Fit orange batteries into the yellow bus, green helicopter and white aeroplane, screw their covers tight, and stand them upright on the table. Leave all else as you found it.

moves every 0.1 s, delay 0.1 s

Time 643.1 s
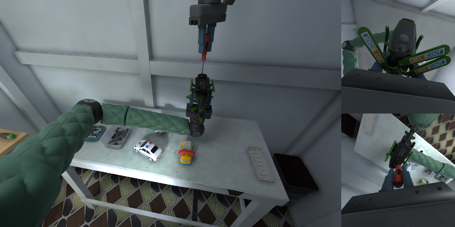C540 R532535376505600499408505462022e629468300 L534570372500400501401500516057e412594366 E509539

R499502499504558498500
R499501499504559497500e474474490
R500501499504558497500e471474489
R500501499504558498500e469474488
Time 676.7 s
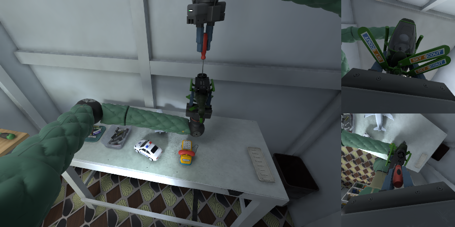C540 R531536379507600498592495540022e636504321 L533571371500400500401500516057e411595365 E509539

R502501498504555499500
R502501498504557498500e498486494
R502502497503557498500e497484493
R502502497504559499500
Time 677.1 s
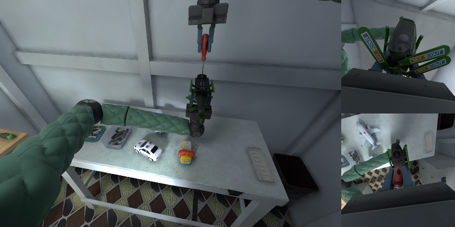C540 R532536379507600498592493462022e637496316 L533571372500400500401500516057e412595366 E509539

R501502496504558498500e496484493
R501502496503556498500e494482492
R500502496503557499500e493482492
R500502495504558499500e493482492
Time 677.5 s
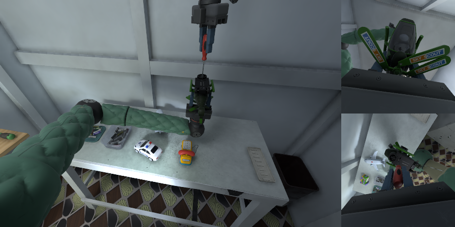C540 R533536378507600498532496405022e636486310 L533571372500400500401501516057e412595366 E509539

R499502495504559498500e491481493
R498502495504559498500e489480493
R498502496503559498500e487480493
R498502497503559499500e485479492
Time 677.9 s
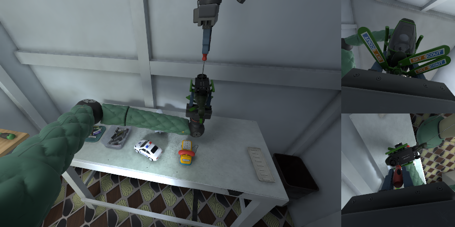C540 R533536377507600498448502415022e632476304 L533571372499400500401501516057e412595366 E509539

R497502497504560499500
R497502497504559498500e481478492
R496502498504560498500e477476492
R496502498504559499500e476476492
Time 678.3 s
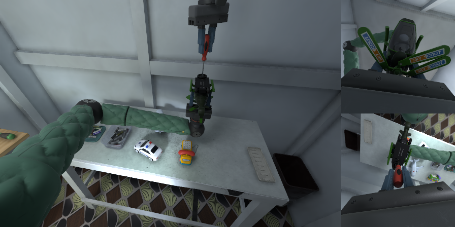C540 R532536376507600498401506487022e625463297 L534571372500400500401500516057e412595366 E509539

R497503499504558499500e474477492
R498503500504559499500e471477491
R498502500504559498500
R498502501504559498500e466477492
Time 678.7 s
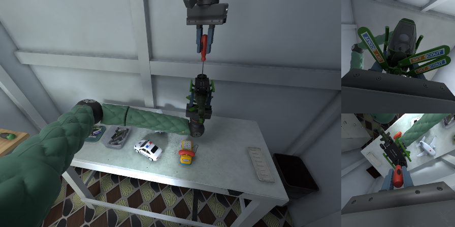C540 R531536377506600498426506567022e615451290 L534570372500400501401500516057e412595366 E509539

R498498500503543499500
R499493499e493500506
R501493498499491500500e515520519
R503496498498471501500
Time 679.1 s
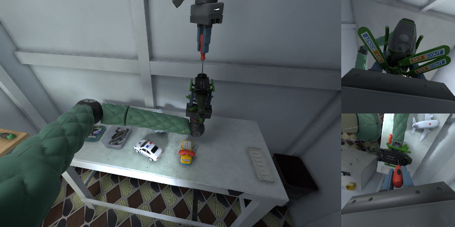C540 R530534377507600498464505593022e612449289 L534570372499400500401501516057e412594366 E509539

R504498498497459501500
R502498497497451501500e522529524
R501498496496446502500e520530524
R501498496496443502500e519532524
